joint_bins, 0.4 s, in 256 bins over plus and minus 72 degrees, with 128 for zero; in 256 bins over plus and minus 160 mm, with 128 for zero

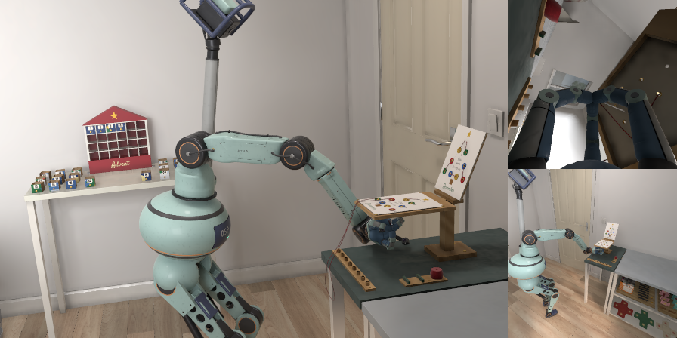R joints 1 76 60 -124 90 150, 684 -219 903, 45 -83 32, -15 28 95, 0, tips 0 -7 133, 6 3 134, -6 4 133. Torso joints 248. Base. Camera 901 -1901 1517, -34 91 -24, 94 34 -7

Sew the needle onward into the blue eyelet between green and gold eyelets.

129 124 139 127 131 134 1 128 128 128 128 128 128 128 128 128 128 128 128 128
